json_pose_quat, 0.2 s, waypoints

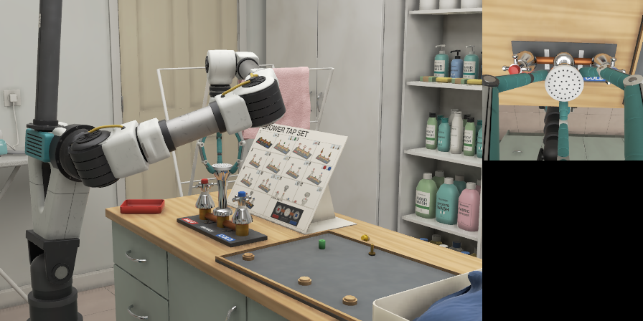R 481 -63 1061, -1 1 -100, -52 -85 0, 51, tips 0 -31 198, 32 17 199, -23 15 199. Base. Camera -575 -1607 1430, 58 79 -18, 81 -59 -1
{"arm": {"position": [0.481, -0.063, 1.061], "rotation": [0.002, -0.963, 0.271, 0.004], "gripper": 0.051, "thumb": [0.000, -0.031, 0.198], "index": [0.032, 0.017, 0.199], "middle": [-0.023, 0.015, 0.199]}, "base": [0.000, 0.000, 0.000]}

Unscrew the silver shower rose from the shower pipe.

{"arm": {"position": [0.485, -0.065, 1.061], "rotation": [0.002, -0.996, -0.084, 0.005], "gripper": 0.036, "thumb": [0.000, -0.014, 0.194], "index": [0.008, -0.007, 0.190], "middle": [-0.003, 0.011, 0.193]}}
